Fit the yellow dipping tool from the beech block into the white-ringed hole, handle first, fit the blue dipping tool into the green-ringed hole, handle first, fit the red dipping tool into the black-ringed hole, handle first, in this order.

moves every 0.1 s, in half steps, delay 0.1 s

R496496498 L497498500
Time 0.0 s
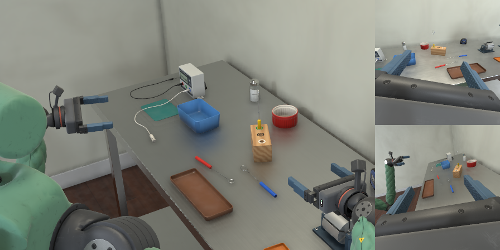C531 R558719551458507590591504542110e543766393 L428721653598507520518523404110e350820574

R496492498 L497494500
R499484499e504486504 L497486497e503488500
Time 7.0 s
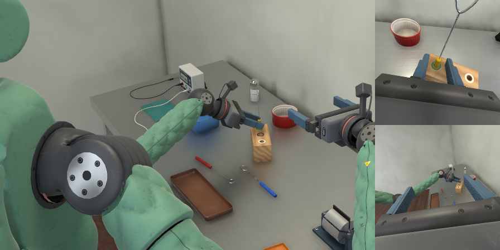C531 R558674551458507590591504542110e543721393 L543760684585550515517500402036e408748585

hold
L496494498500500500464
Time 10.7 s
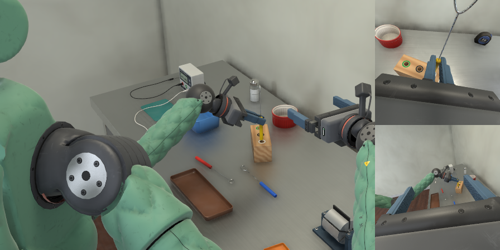C531 R558674551458507590591504542110e543721393 L542746663585551515517499402009e403756577

L497512500
L497512500
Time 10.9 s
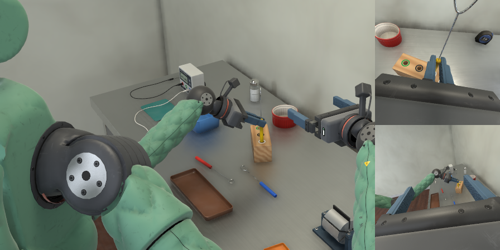C531 R558674551458507590591504542110e543721393 L542747663585551515517499402009e403757577

L496506498
L496500498
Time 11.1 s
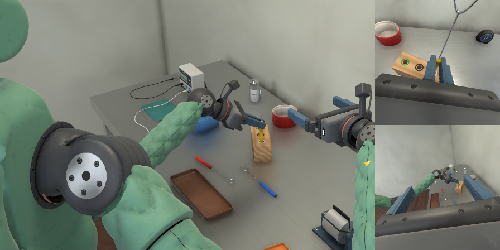C531 R558674551458507590591504542110e543721393 L542749663585551515517499402009e403757576

hold
hold
L497512500
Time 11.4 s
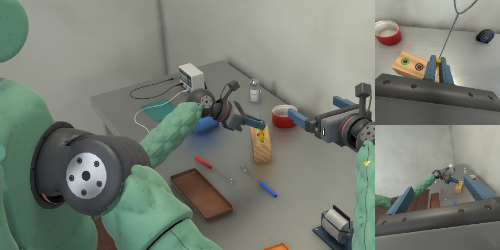C531 R558674551458507590591504542110e543721393 L542749663585551515517499402009e403757576

L497528500
L496536498
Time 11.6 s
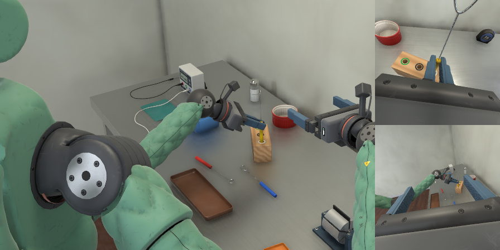C531 R558674551458507590591504542110e543721393 L542750663585551515517499402009e403757576

L497536497
L499530499e500500503
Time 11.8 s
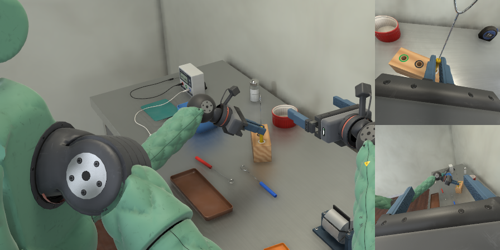C531 R558674551458507590591504542110e543721393 L542755663585551515517499402009e402758575

L499520499
L496508498
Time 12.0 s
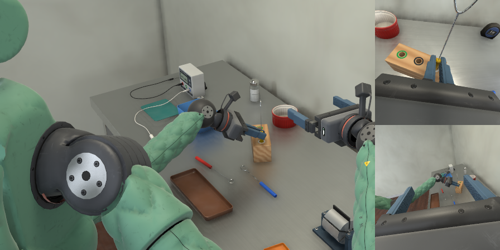C531 R558674551458507590591504542110e543721393 L542759663585551515518500402009e402759575

hold
hold
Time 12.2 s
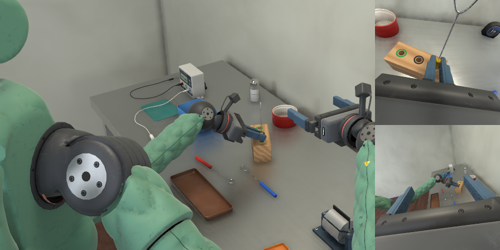C531 R558674551458507590591504542110e543721393 L542760663585550515518500402009e401759575

hold
L499502499500500500518
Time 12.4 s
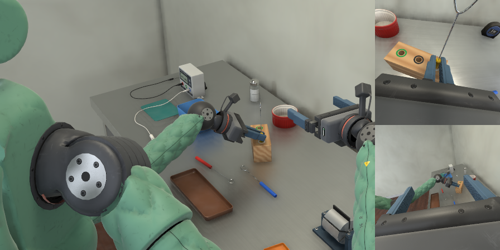C531 R558674551458507590591504542110e543721393 L542760663585550515518500402009e401759575

hold
hold
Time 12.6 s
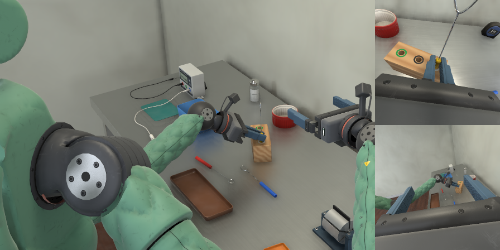C531 R558674551458507590591504542110e543721393 L542760663585550515518500402022e401759575

hold
L483490494
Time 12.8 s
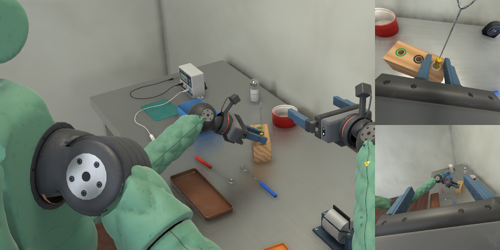C531 R558674551458507590591504542110e543721393 L542761663585550515518500402027e401760574

L462484486
L451480477500508500500
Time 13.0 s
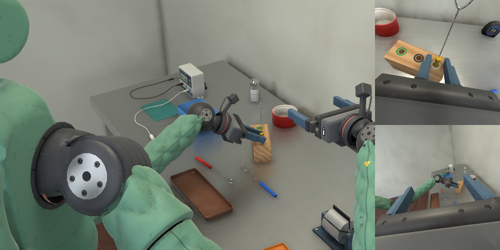C531 R558674551458507590591504542110e543721393 L540760662585550515518500402027e400760574

L457480469500522503500
L468484464500534503500
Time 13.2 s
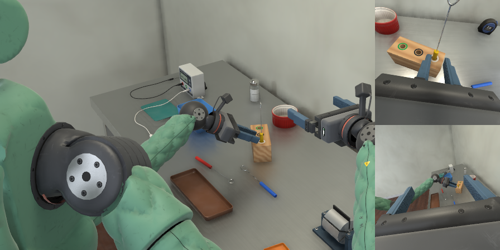C531 R558674551458507590591504542110e543721393 L535758660586550512513500401027e397763573

L480488461500538503500
L487490457498540504509
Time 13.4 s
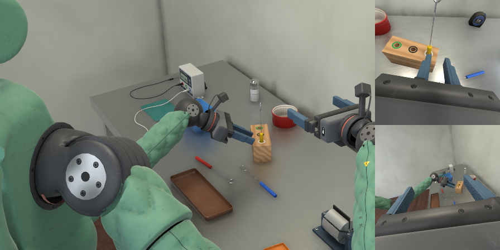C531 R558674551458507590591504542110e543721393 L532757656586552500500500400027e393763575

L494490453498540504500e498476538
L496492452500540503500
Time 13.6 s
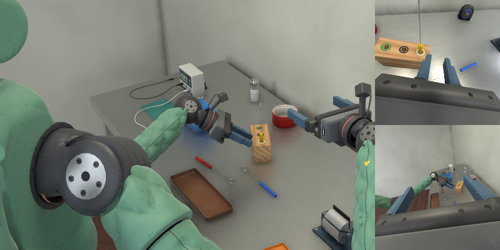C531 R558674551458507590591504542110e543721393 L532756651584553488486500401033e392762579

L498494452500540503500
L504496452500540503500
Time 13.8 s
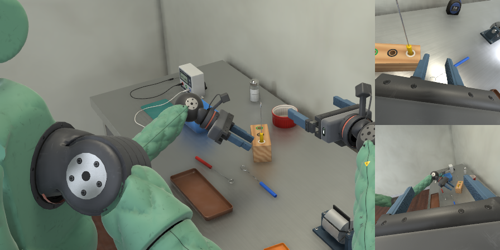C531 R558674551458507590591504542110e543721393 L531756646581554477472500404036e391760582

L507500455500540503500
L508502456503540503500
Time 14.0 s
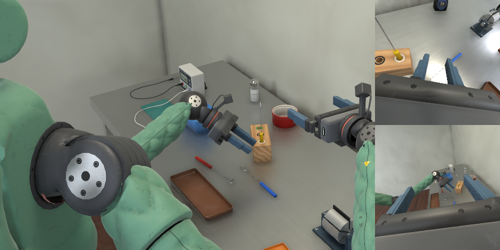C531 R558674551458507590591504542110e543721393 L532756641576555465459500409036e393758585

L510504458503540503500
L508508459501540501500
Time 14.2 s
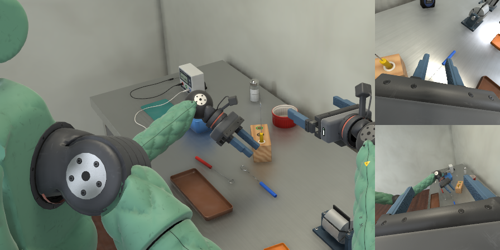C531 R558674551458507590591504542110e543721393 L533757637569556455446500416036e395755587

L508512462501538501500
L507516466503538503500
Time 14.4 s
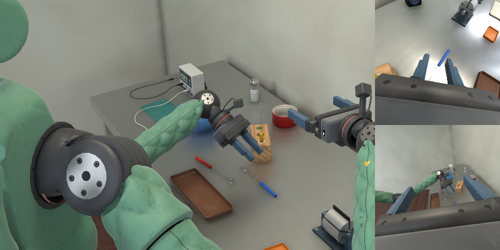C531 R558674551458507590591504542110e543721393 L534758632562557446434500425036e398751589

L505518468503540503500
L504522472503538503500
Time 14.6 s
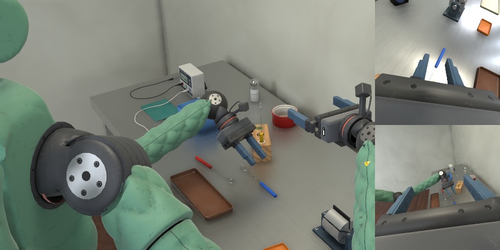C531 R558674551458507590591504542110e543721392 L535760629553558438424500435036e402748591

L501528477503536503500
L499522484501528501500
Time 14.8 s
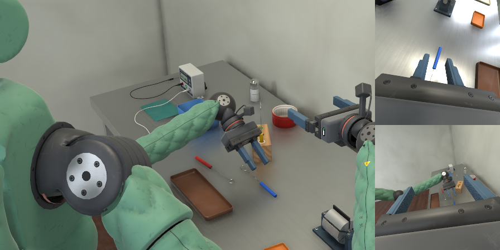C531 R558674551458507590591504542110e543721392 L536764626543559432416500447036e406743593

L499506493501514501500
hold
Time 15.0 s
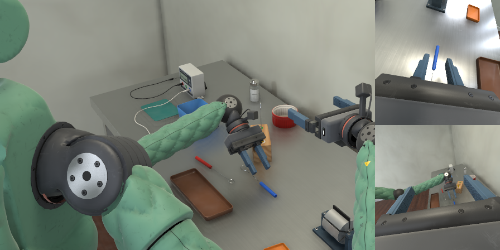C531 R558674551458507590591504542110e543721392 L536766625536559428411500454036e409739594

L496496498501500499500
hold
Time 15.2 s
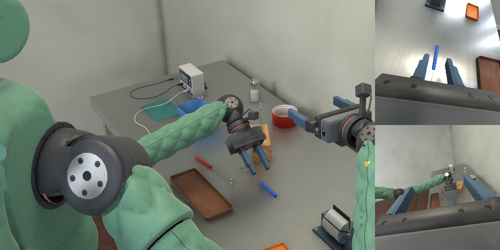C531 R558674551458507590591504542110e543721392 L536766625536560428411499455036e410739595

hold
L502518496
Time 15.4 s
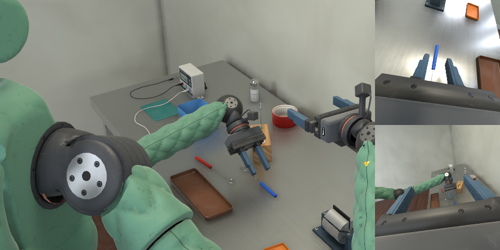C531 R558674551458507590591504542110e543721392 L536766625536560428411500455036e410739594

L505542490
L503548492
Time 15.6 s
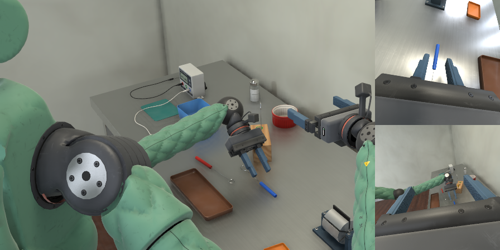C531 R558674551458507590591504542110e543721392 L536769624536560428411500455036e410739594

L500538494
L499520496
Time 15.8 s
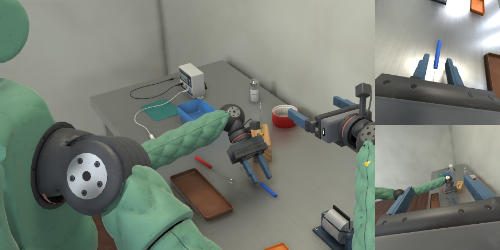C531 R558674551458507590591504542110e543721392 L537775624536560428411500455036e411739593

hold
hold
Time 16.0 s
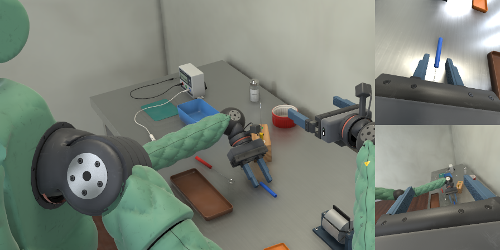C531 R558674551458507590591504542110e543721392 L537777623536560428411500455036e411740592

L496496498500500500464
hold
hold
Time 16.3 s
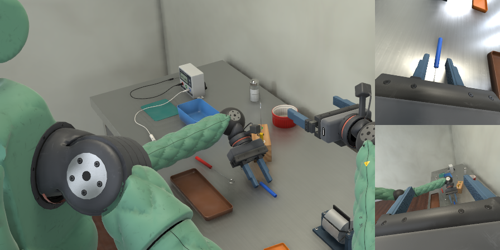C531 R558674551458507590591504542110e543721392 L537777623536560428411500455036e411740592

hold
hold
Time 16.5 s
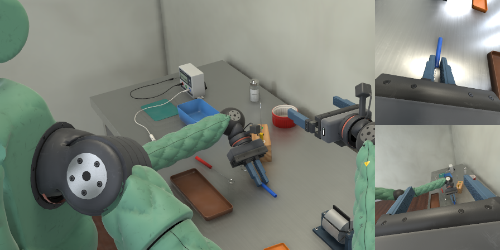C531 R558674551458507590591504542110e543721392 L537777623536560428411500455010e411740592

hold
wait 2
L497474500504502493500
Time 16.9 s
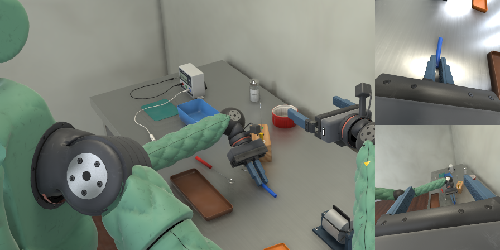C531 R558674551458507590591504542110e543721392 L537777623536560428411500455009e411740592

L497454503510504485500
L497448506518504478500
